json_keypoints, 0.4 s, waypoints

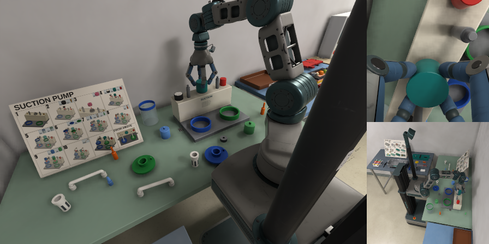R 570 -31 181, 0 0 -100, -93 37 0, 51, tips 0 -35 157, 34 0 157, 0 35 157, -36 0 157. Base. Camera -130 376 534, 75 -30 -59, -43 -90 -9
{"arm": {"points": [569.9, -30.9, 301.2, 603.0, -44.3, 181.2, 536.8, -17.8, 181.2], "thumb": [0.0, -35.1, 156.5], "index": [34.3, 0.0, 156.9], "middle": [0.0, 35.2, 156.6], "ring": [-36.0, 0.0, 156.8]}, "base": [0.0, 0.0, 0.000]}

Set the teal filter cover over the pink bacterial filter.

{"arm": {"points": [569.9, -31.1, 301.1, 588.9, -51.9, 181.1, 550.9, -10.2, 181.1], "thumb": [0.0, -22.1, 151.7], "index": [14.1, -1.0, 148.8], "middle": [0.0, 16.1, 149.1], "ring": [-14.3, -1.0, 148.0]}}
